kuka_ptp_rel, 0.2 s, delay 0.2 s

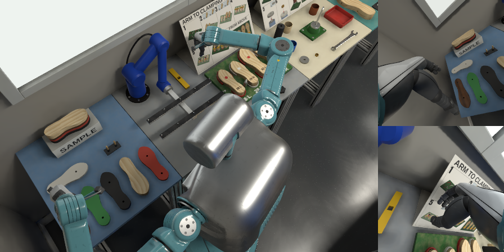R joints 121 80 -112 104 61 -71 67, 513 -498 167, 3 2 -100, 79 -61 1, 38, tips 16 22 124, 21 73 125, 4 76 125. L joints 126 86 -77 121 91 -93 35, 399 389 331, 0 0 -100, -100 0 0, 96, tips 15 12 123, 21 -106 124, 4 -106 125. Torso joints 289. Base. Camera -72 397 1345, 28 -39 -88, -81 -58 0

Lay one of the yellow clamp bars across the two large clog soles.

R: PTP_REL {A1 0.27, A2 -1.54, A3 -0.92, A4 -3.61, A5 12.26, A6 6.72, A7 -21.93}
R: GRIP(46.3)
L: PTP_REL {A1 0.17, A2 -0.23, A3 0.12, A4 -0.28, A5 0.09, A6 -0.23, A7 -0.05}
SET_torso({t1 -1.7})
